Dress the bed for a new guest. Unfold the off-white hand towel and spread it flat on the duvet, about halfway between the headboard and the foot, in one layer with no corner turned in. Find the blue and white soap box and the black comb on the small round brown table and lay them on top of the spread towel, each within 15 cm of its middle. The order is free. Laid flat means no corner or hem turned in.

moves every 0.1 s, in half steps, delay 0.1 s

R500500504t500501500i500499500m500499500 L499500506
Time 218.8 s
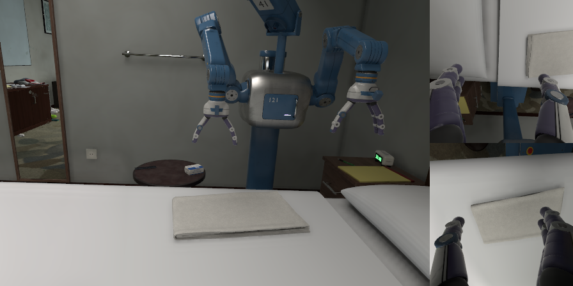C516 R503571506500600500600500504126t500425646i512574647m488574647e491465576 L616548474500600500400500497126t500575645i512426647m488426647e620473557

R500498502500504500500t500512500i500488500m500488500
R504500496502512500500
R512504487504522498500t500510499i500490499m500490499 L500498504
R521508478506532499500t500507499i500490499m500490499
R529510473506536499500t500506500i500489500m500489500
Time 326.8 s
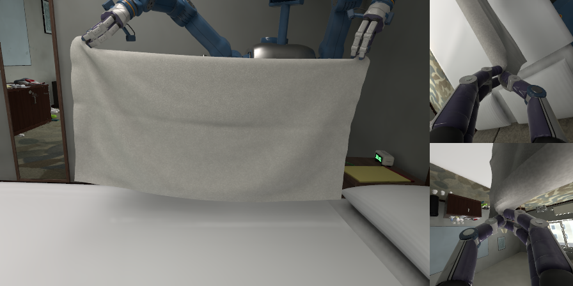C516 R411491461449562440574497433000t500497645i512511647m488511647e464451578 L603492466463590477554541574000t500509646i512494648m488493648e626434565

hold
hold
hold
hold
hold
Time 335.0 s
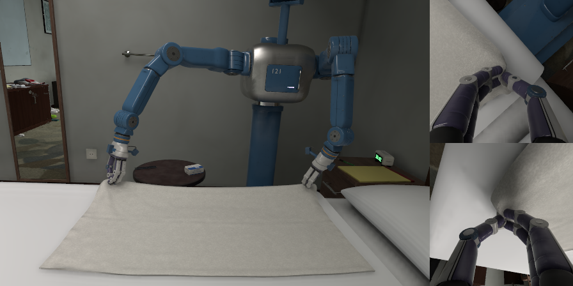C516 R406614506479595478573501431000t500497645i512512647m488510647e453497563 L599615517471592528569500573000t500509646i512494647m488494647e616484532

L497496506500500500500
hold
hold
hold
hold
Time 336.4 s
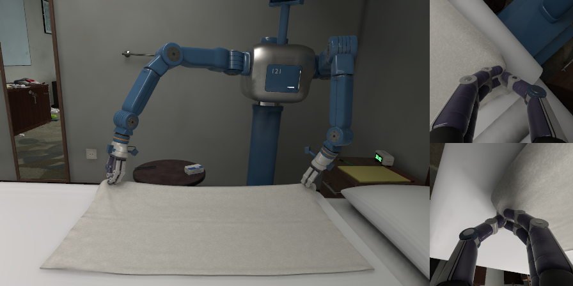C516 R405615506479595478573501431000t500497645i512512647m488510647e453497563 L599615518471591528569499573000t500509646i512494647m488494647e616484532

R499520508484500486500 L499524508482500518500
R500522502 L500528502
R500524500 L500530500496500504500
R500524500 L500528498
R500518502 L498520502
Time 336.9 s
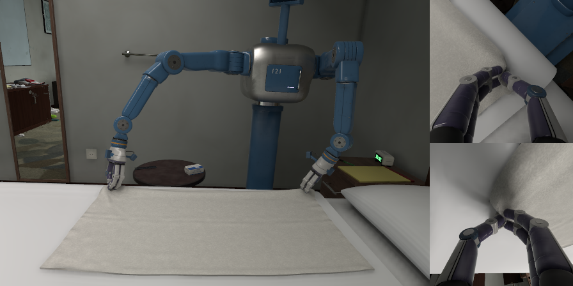C516 R405621506487594470572488432000t500497645i512512647m488511647e454505561 L599621518461590519568514572000t500509646i512494648m488494647e621489530

R502512502 L498514502
R502504504
R502500504 L500502504
hold
L497498506500500500500
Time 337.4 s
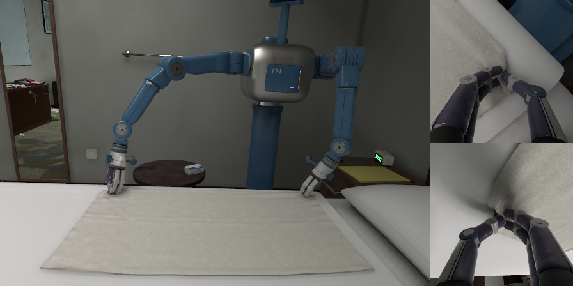C516 R406625505487594470572488432000t500497645i512512647m488511647e456509558 L599625517461590518568515572000t500509646i512494648m488494647e622492529

hold
hold
R497494508 L499498506i500521489
R495494509t500515490i500485493m500486493 L501498508t500480489i500514492m500514492
R493494511t500495498i500501498m500502498 L503498510t500500496i500497497m500496497
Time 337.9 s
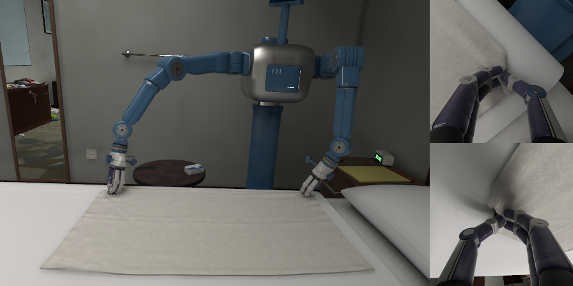C516 R406625505487594470572488432000t500497645i512512647m488511647e456509558 L599625517461590519568514572000t500509646i512494648m488494647e621492529

R493496511t500480500i500514499m500515499 L505498513t500517499i500483499m500483499
R492496513t500477501i500517500m500518500 L505498513t500521500i500480500m500480500
R492494513t500478501i500516500m500516501 L505498513t500520501i500478500m500479500
R494494513t500489501i500510500m500507501 L505498513t500509500i500484499m500489500
R495494511t500496500i500503500 L505498513t500502500i500493500m500496500
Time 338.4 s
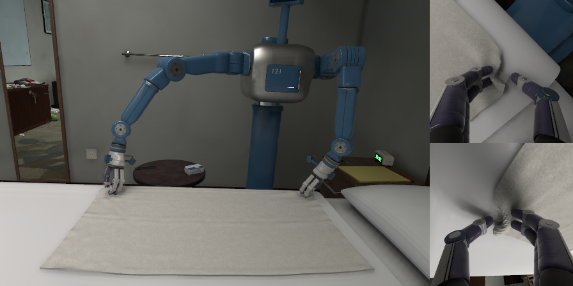C516 R404625506487594470572488432035t500474645i512526647m488526646e455509559 L600625518461590519568514572035t500527646i512475646m488475646e623492529

R494494513i500499500 L505498513i500501500m500501500
R492494513 L505498513i500504501
R495494511 L505496513
R495494509 L503496512
R495490509 L501494510
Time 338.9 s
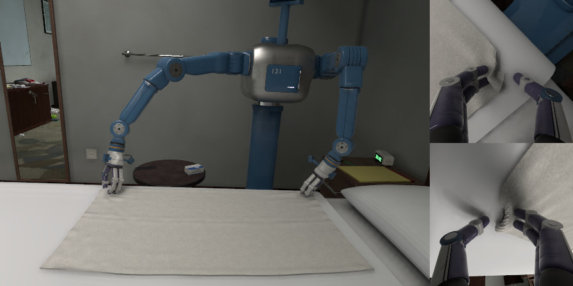C516 R402625508487594470572488432041t500471645i512529646m488528647e455510560 L602625520461590519568514572041t500529645i512471647m488472646e624492529

R497484510 L501488510
R497470510 L501474508
R497454510 L501460508
R499434510 L499442508
R501424508500500498500 L497432508
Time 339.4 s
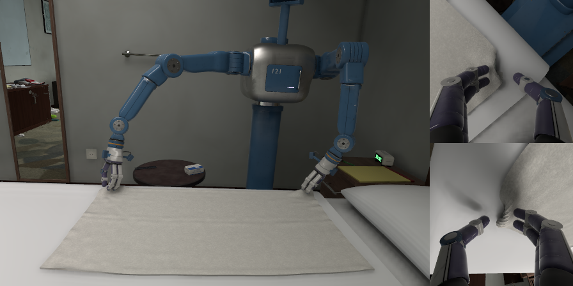C516 R401621509487594470572488432041t500471645i512529646m488528647e452505563 L603620521461590518568514572040t500529645i512472647m488472646e624487530

R503444508 L495450507
R503472510500500500500 L495478505
L497498506
R503490506
hold
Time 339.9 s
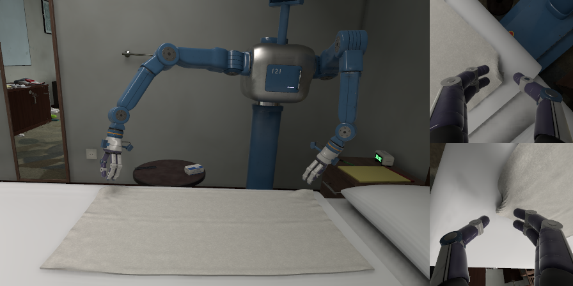C516 R401612509487594469572487432041t500471645i512529646m488528647e448498571 L603611521462590519568514572040t500529645i512472647m488472646e623478532

hold
hold
R505490509
L495498505
hold
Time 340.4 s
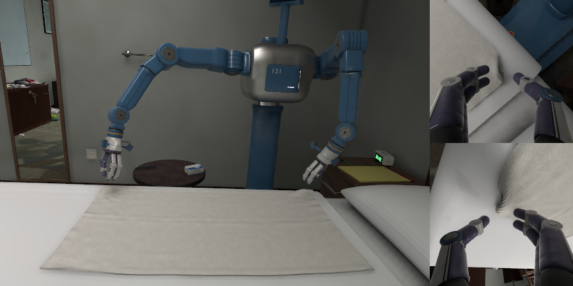C516 R401611509487594469572487432041t500471645i512529646m488528647e448498571 L603611521461590519568514572040t500529645i512472647m488472646e623478532

hold
hold
R507504509491506491500 L489512505491500509500
R509518509482510482500 L482528502482500518500
R509526507477512477500 L478538501477500521500
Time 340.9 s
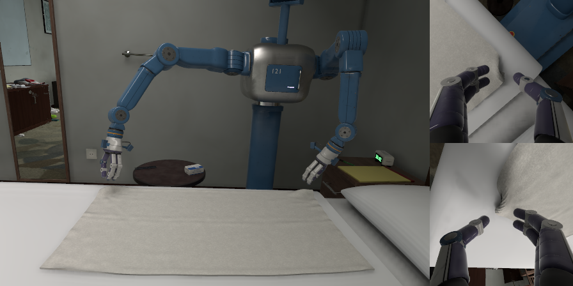C516 R401612509489594467571484431041t500471645i512528646m488528647e448499571 L602612521460590517568517571040t500529645i512472647m488472646e623479532

R510526499476512479500 L480538500480500520500
R511522493484508486500 L484532498486500512500
R516514488 L486524498
R520508482 L483514492
R525502477 L481506490
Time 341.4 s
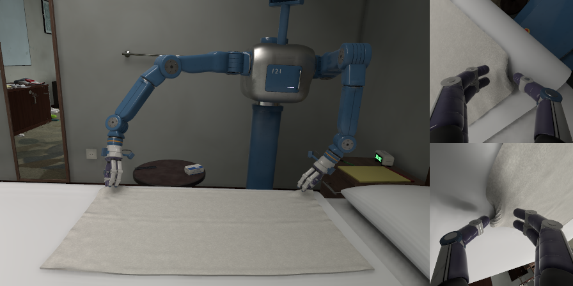C516 R404620507500589454562464430041t500471645i512528646m488528647e451508566 L598621519448586505565535568040t500529645i512472647m488472646e626490529

R528500471 L480502485
R526500469 L478502485
R528502469 L476502483
R528502471 L478500483
R527502475 L480498485
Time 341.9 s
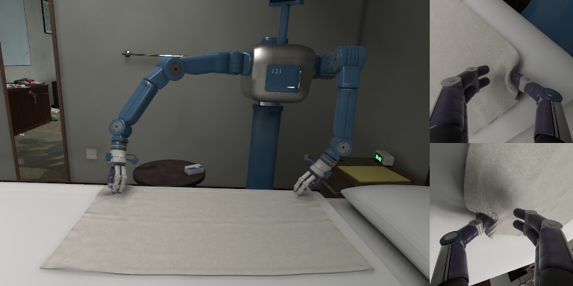C516 R411622498499589454562464430041t500471645i512528646m488528647e455509560 L593623514449586505565534568040t500529645i512472647m488472646e622492529

R521498478 L483498490
R511496489
R506496499
Rt500501501
hold
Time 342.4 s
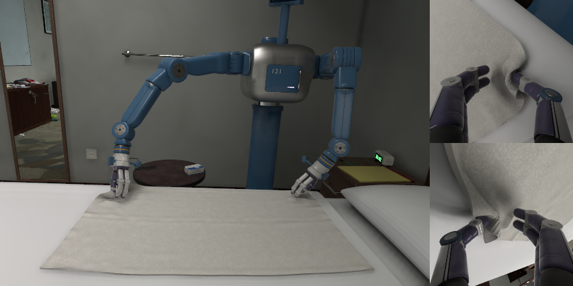C516 R415623493499589454562464430041t500470645i512528646m488528647e458510556 L590623511449586505565535568040t500529645i512472647m488472646e619493530

hold
Rt500501500
R499496506
L500498504
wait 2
Rt500500499
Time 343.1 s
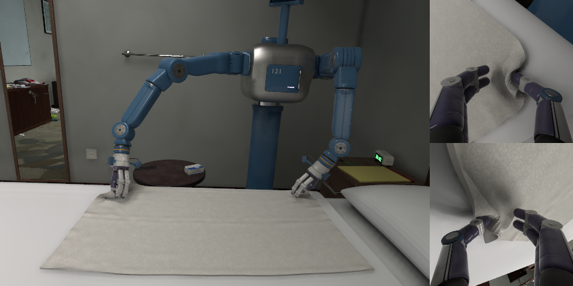C516 R415623493500589454562464430040t500471646i512528646m488528647e458510556 L590623511449586505565535568040t500529645i512472647m488472646e620493530

hold
R499498506 L497498506
R499502506 L497502506
R499504508 L499504510
R494502515 L503504512
R487500527t500499501 L508500517
R477498540t500498501 L513498524
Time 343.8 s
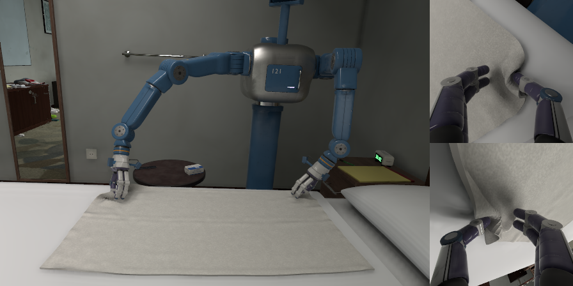C516 R414624493499589454562464430039t500473645i512528646m488528647e458512556 L590624511449586505565535568040t500529645i512472647m488472646e620494529

R470496547t500497501 L517498528
R468494551t500496501 L517498530
R470494551 L517498530
R470496553t500496501 L517498530
R470496553t500495501 L515498528
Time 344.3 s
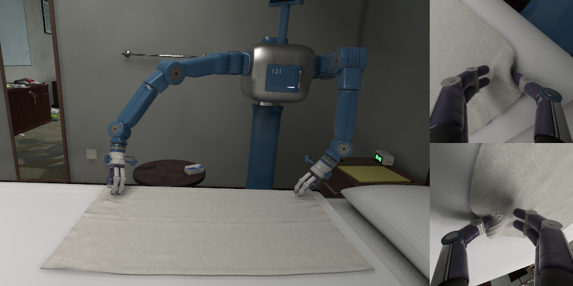C516 R407625503500589454562464430038t500473645i512528646m488528647e455513561 L595624516448586505565535568040t500529645i512472647m488472646e624493529

R472496549 L515498526t500501500
R477494542t500495501 L514498522
R482494532t500495501 L510498519
R487484525 L506490515
R492468515 L505476513
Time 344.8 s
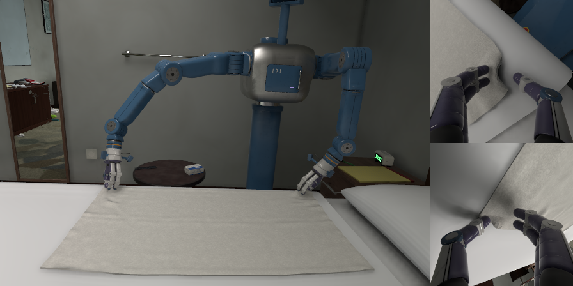C516 R401624513500589454562464430040t500471645i512528646m488528647e451514567 L599624521448586505565535568040t500529645i512472647m488472646e628493529

R497444510 L503454510
R501424506t500500501 L503434508
R505428505498500500500t500503500 L501436508
R505456505t500503499 L499466508
hold
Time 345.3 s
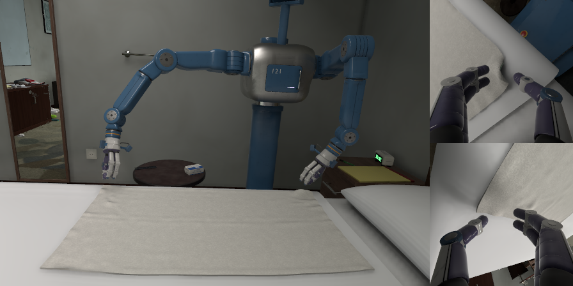C516 R400613514499588453562464430043t500468647i512528646m488528647e445502578 L600613522449586505565535568041t500529645i512472647m488472646e628481531

hold
hold
hold
hold
R505488509 L497498508
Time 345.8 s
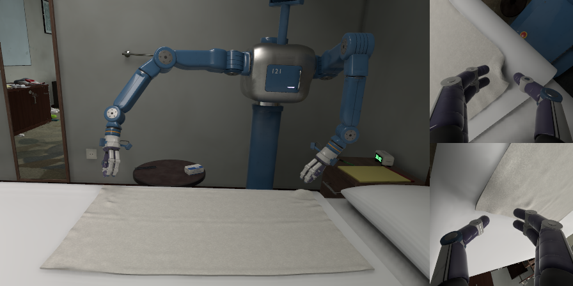C516 R400611514500589453562464430041t500471645i512528646m488528647e445502580 L600612522449586505565535568041t500529645i512472647m488472646e628480531

R505488509
hold
hold
L497498506
L495500505500498500500t500506500i500494500m500494500
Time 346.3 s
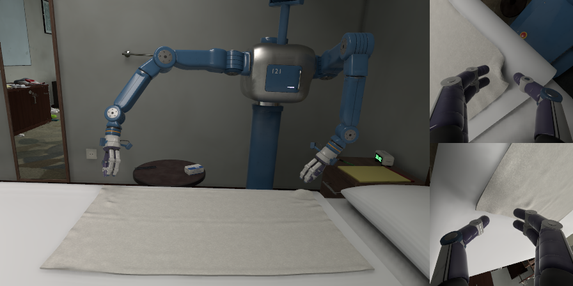C516 R400611515500589453562464430041t500471645i512528646m488528647e444501580 L600612522449586505565535568041t500529645i512472647m488472646e628480531

L492504503511496495500
L488508499523494489500
L485510494530492485500i500498500
L485512492530492483500
L485516492530492483500
